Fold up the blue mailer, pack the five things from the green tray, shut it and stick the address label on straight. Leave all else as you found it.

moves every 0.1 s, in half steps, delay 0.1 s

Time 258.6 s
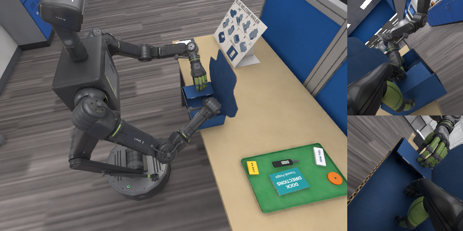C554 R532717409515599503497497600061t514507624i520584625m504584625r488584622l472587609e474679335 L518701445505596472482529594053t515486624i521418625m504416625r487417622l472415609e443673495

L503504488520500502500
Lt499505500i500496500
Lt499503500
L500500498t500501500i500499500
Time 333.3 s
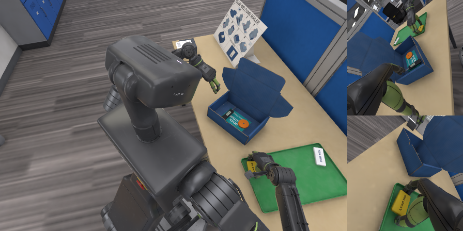C554 R575716327500600500501500600066t515506625i524587626m506587625r490540566l478539560e566661229 L530684430513599512422502563096t515512623i523394624m506394625r490460566l478461560e439664427

hold
Ri500495500
Rt500498500i499500500m500495500
Rm500495500
R498504496i500501500m500495500
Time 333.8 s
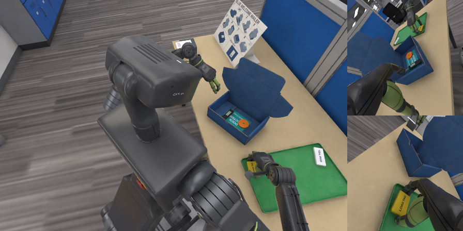C554 R575716328500600501500499600063t515506625i523585626m506584625r490540566l478539560e566661229 L530684430513599512422502563096t515512623i523394624m506394625r490460566l478461560e439664427

Rm500499500
Rt501506500i500497500m500497500r500500499l501500499
Rt501512500i499494500m500495499r500500497l501500497
Rt501515499i499493500m500493499
R498500496m500493499r500500497
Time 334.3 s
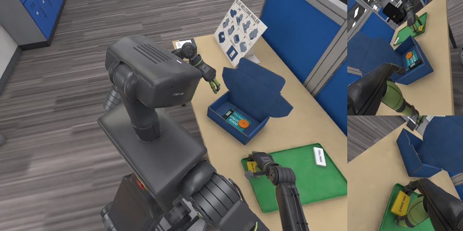C554 R575716328500600501500499600061t515507625i523584626m506583625r490540564l479540558e566661229 L530684430513599512422502563096t515512623i523394624m506394625r490460566l478461560e439664427

R498494498t500514499i500492499m500492499r500500497l500500498
R498484498i500491499m500491499l500500498
R498468498r500500497l501501498
R498456498t501515499i500493500r500500497l501501498
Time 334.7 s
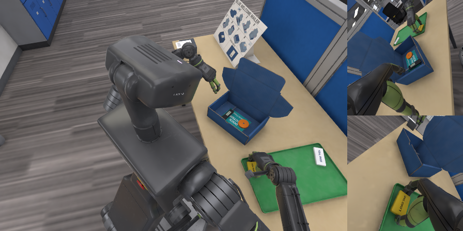C554 R575714327500600500501500600059t515508624i524582625m506582625r490540561l479540555e566659229 L530684430513599512422502563096t515512623i523394624m506394625r490460566l478461560e439664427

R498448498
R498452500r500501497l500500498
R500472500
Rl500500498
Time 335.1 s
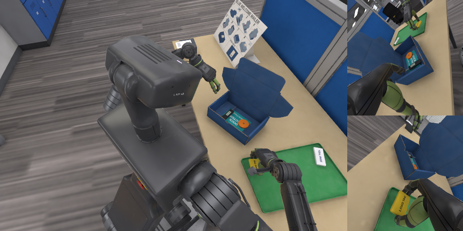C554 R575705327500600500501500600059t515508624i524582626m506582625r490540558l479541553e568656228 L530684430513599512422502563096t515512623i523394624m506394625r490460566l478461560e439664427

hold
Rr499501499l500501499
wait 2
R513466526500514498500r500502499
R528438554500526498500
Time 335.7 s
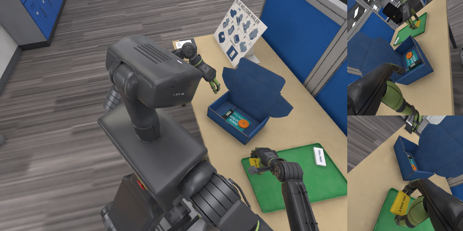C554 R577702329500600500505500600059t515508624i524582626m507582625r490542556l478541551e569657231 L530684430513599512422502563096t515512623i523394624m506394625r490460566l478461560e439664427

R528432568500530500500
R522442571498530500500
R507456577498530498500
R494472584500530498500
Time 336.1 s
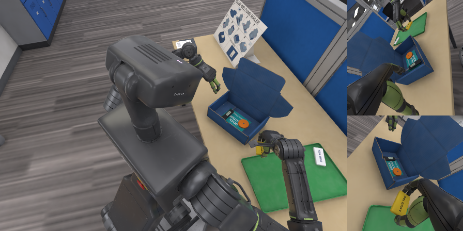C554 R581690345500600499527501596059t515508624i524582626m507582625r490543556l478541551e575666251 L530684430512599512422502563096t515512623i523394624m506394625r490460566l478461560e439664427

R481484590502530498500
R472494595500530498500
R470498597500530498500
R470498597502530498500
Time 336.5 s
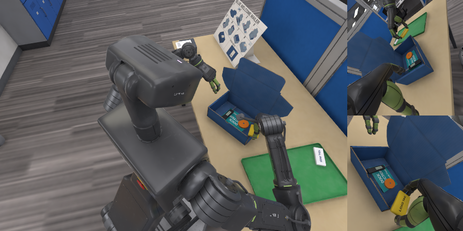C554 R577689366500600499549501587059t515508624i524582626m507582625r490543556l478541551e575674277 L530684430513599512422502563096t515512623i523394624m506394625r490460566l478461560e439664427

R470498595502530498500
R470500595500530498500
R473500593500530498500e471488607
R473504589502528498500e481472594
